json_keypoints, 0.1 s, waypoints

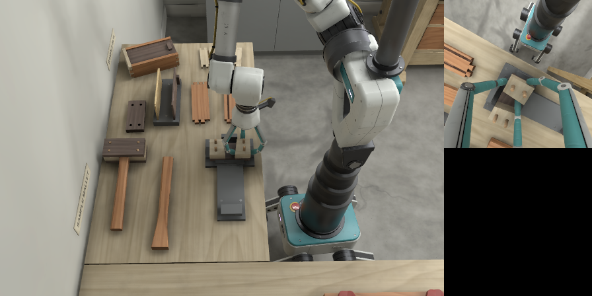R 328 -27 43, 1 -2 -100, 11 99 -2, 50, tips 0 -34 200, 27 14 199, -27 15 200. Camera 460 707 1125, -5 -56 -83, -99 10 -1
{"arm": {"points": [326.2, -24.0, 163.1, 323.8, -61.6, 43.9, 331.6, 8.0, 42.4], "thumb": [0.0, -34.0, 200.5], "index": [26.5, 13.5, 198.8], "middle": [-26.8, 14.5, 199.6]}}

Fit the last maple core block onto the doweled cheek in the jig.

{"arm": {"points": [326.8, -24.2, 161.9, 324.9, -54.7, 42.6, 331.1, 0.6, 41.3], "thumb": [0.0, -32.8, 200.3], "index": [18.4, 12.8, 197.8], "middle": [-18.8, 13.5, 198.2]}}
